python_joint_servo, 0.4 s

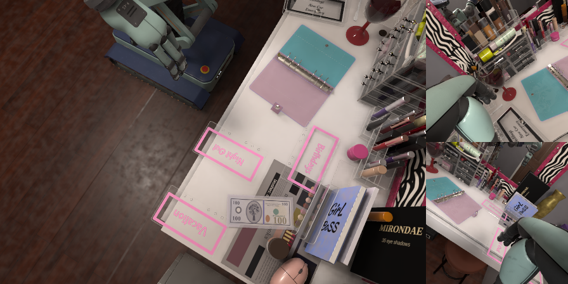R joints 31 126 -36 122 108 -38 14, 395 -486 198, 0 0 -100, 100 0 0, 96, tips 15 -12 123, 21 106 124, 4 106 125, -13 107 122. L joints 92 13 -74 96 56 -99 75, 566 -34 202, 0 0 -100, -100 0 0, 96, tips 15 12 123, 21 -106 124, 4 -106 125, -13 -107 122. Torso joints 252. Camera 647 -707 665, -12 23 -96, 87 50 1
right.servo_j([0.536, 2.192, -0.623, 2.129, 1.883, -0.660, 0.238])
right.gripper.move(0.096)
right.move_thumb(0.015, -0.012, 0.123)
right.move_index(0.021, 0.106, 0.124)
right.move_middle(0.004, 0.106, 0.125)
right.move_ring(-0.013, 0.107, 0.122)
left.servo_j([1.609, 0.228, -1.292, 1.670, 0.974, -1.725, 1.309])
left.gripper.move(0.096)
left.move_thumb(0.015, 0.012, 0.123)
left.move_index(0.021, -0.106, 0.124)
left.move_middle(0.004, -0.106, 0.125)
left.move_ring(-0.013, -0.107, 0.122)
torso.move(0.252)

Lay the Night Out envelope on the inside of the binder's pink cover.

right.servo_j([0.519, 2.203, -0.625, 2.165, 1.779, -0.608, 0.222])
right.gripper.move(0.093)
right.move_thumb(0.015, -0.005, 0.124)
right.move_index(0.021, 0.099, 0.125)
right.move_middle(0.004, 0.099, 0.125)
right.move_ring(-0.013, 0.100, 0.122)
left.servo_j([1.609, 0.229, -1.292, 1.669, 0.975, -1.725, 1.308])
